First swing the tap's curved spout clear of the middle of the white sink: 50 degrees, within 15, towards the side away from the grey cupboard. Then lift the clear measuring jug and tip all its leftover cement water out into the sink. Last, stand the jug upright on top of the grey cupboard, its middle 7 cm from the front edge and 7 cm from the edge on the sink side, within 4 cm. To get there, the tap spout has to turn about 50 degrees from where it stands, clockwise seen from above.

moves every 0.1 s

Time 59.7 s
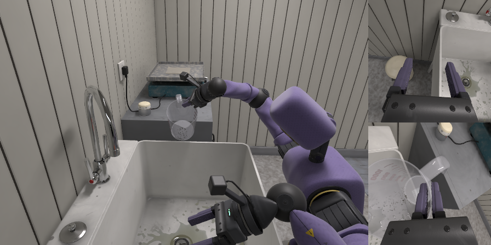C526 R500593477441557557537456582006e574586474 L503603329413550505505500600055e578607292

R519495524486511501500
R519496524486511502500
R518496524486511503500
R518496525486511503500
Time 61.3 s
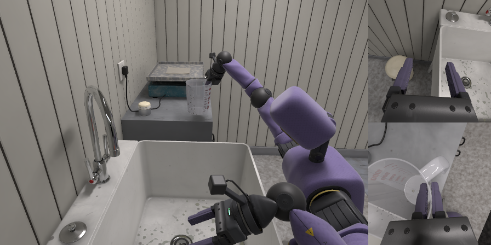C526 R527592531472579555593507537006e577587476 L503603329413550505505500600055e578607292

R506510511501505500500
R504513505501503500500
R502515500
R501515498
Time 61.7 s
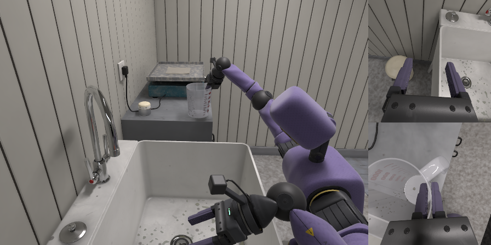C526 R528598533474578557594507533006e580591480 L503603329413550505505500600055e578607292

R501514498
R501508498
R502502498
hold
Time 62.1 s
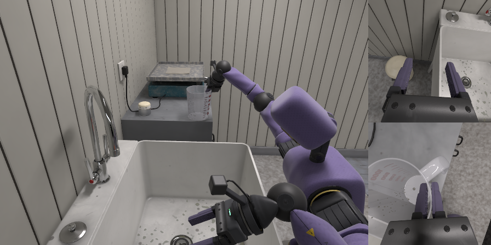C526 R528600533474578557594507533006e582594482 L503603329413550505505500600055e578607292

hold
R501502500499500499540
R501502500499500500540
R501502499500500500540
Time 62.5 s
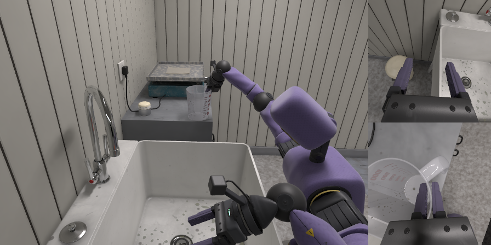C526 R528601533474578557594507533015e582593482 L503603329413550505505500600055e578607292

R501502499500500500540
hold
hold
R502497498
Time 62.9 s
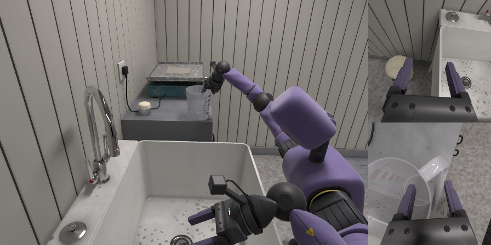C526 R528601533474578557594507533047e582594482 L503603329413550505505500600055e578607292

R503492496
R504486493
R506481490
R507478488e493491494
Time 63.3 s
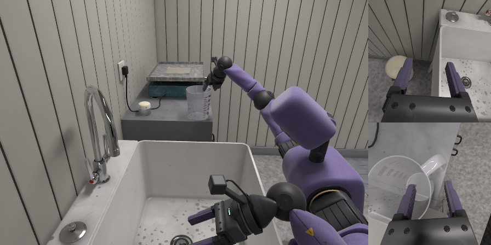C526 R530595530474578557594507533047e582591481 L503603329413550505505500600055e578607292

R507476487
R506476486
R507474484
R508475483
